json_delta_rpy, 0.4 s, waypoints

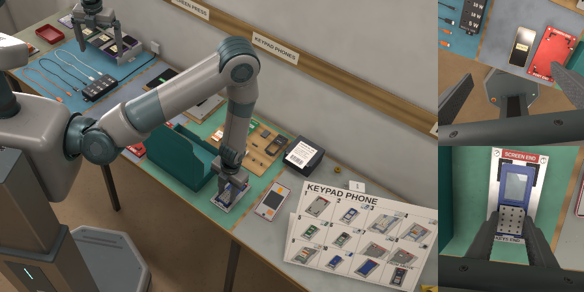R 203 -592 29, 0 0 -100, -49 -87 0, 40. L 518 -66 348, 0 0 -100, 0 -100 0, 128. Base. Camera -593 -632 1279, 63 7 -77, 16 -99 5

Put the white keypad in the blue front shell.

{"right": {"position": {"x": 0.3, "y": 0.0, "z": -0.9}, "rotation": {"roll": 0.0, "pitch": 0.0, "yaw": 0.3}, "grip": 0.30}, "left": {"position": {"x": 0.3, "y": 0.2, "z": -0.1}, "rotation": {"roll": -0.1, "pitch": -0.1, "yaw": 0.0}}}
